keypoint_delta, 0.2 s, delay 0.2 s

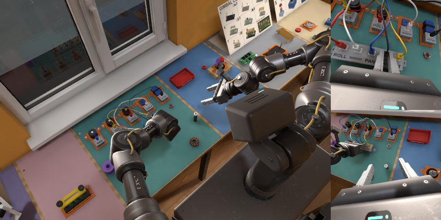R 142 918 693, -65 71 28, 40 0 92, 70. L -124 1081 642, -45 71 55, 77 -1 64, 13. Base. Camera 1130, -4 83 56, 100 5 0

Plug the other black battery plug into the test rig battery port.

R500500500 L500499500511500508492501493 B500500500
